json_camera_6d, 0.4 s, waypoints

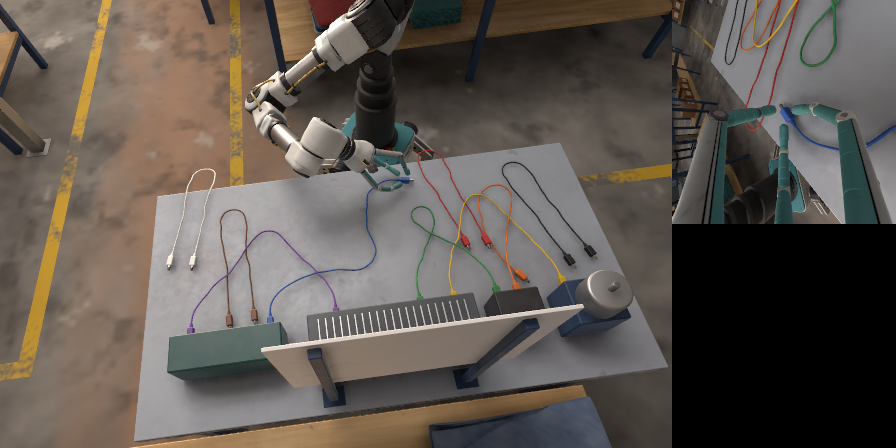R 181 -133 1211, 74 26 62, -66 43 62, 28, tips 0 -20 200, 18 10 199, -18 10 199. Base. Camera 1039, -6 -49 -87
{"arm": {"position": [0.181, -0.133, 1.211], "rotation": [0.106, 0.867, -0.486, -0.662, 0.427, 0.616], "gripper": 0.028, "thumb": [0.000, -0.020, 0.200], "index": [0.018, 0.010, 0.199], "middle": [-0.018, 0.010, 0.199]}, "base": [0.000, 0.000, 0.000]}

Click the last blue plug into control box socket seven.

{"arm": {"position": [0.193, -0.127, 1.229], "rotation": [-0.040, 0.873, -0.487, -0.669, 0.339, 0.662], "gripper": 0.019, "thumb": [0.000, -0.015, 0.200], "index": [0.014, 0.008, 0.199], "middle": [-0.014, 0.008, 0.199]}, "base": [0.000, 0.000, 0.000]}
